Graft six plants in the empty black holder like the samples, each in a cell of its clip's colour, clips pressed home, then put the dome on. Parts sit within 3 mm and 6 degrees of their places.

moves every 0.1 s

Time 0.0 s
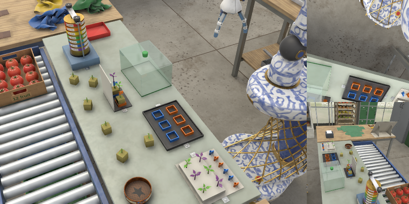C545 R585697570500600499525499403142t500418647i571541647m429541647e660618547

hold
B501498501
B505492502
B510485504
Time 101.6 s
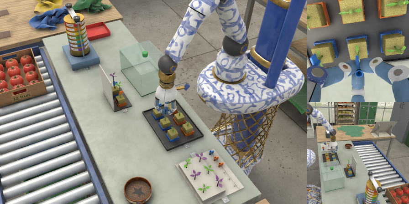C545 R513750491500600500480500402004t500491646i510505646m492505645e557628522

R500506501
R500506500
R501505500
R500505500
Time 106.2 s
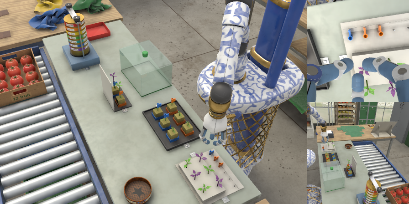C545 R558747445500600500479500402015t500484646i514508646m486508647e573630505

R532528469
R521535478
R511534488
R504522496
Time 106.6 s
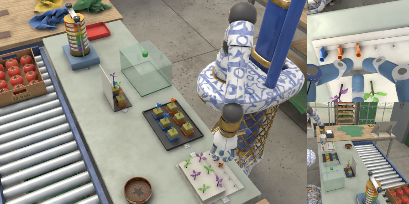C545 R566760437500600501479501402015t500484646i514508646m486508647e574638492

hold
R500500501499500501500
hold
hold
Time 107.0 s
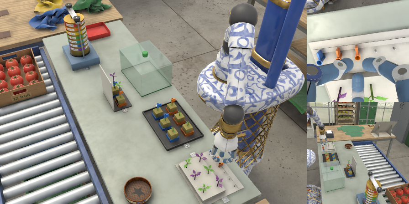C545 R566761437500600500479500402015t500484646i514508646m486508647e575639491

hold
hold
R499500500
hold
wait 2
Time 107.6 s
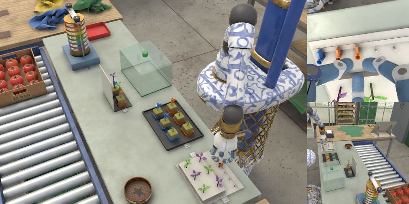C545 R566761437500600500479500402015t500484646i514508646m486508647e575639491

R499508501
R499518501
R500521501
R500519501
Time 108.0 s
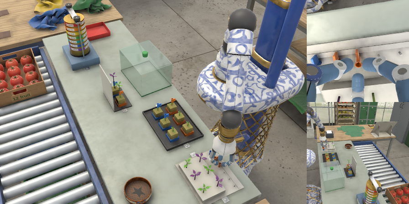C545 R566768437500600500479500402015t500484646i514508646m486508647e574642488

R500515501
R500510500
R500505500
hold
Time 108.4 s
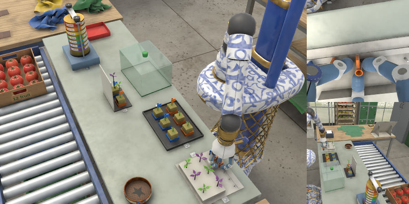C545 R566772437500600500479500402015t500484646i514508646m486508647e574645485

hold
Rt500502500i498499500m503498500
Rt500504500i496498500m505497500
Rt500504500
Rt500504500i496498500m505497499
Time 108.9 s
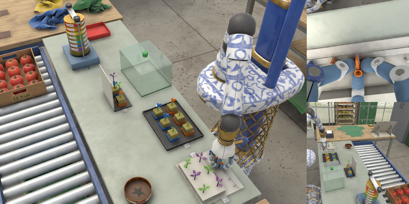C545 R566772437500600500479500402008t500488646i511506647m490506647e574645485

Rt500504500i500499500m505497499
Rt500501500i498499499m502499499
Rt500505497i492495495m507496495
Rt500508495i486493492m512493492
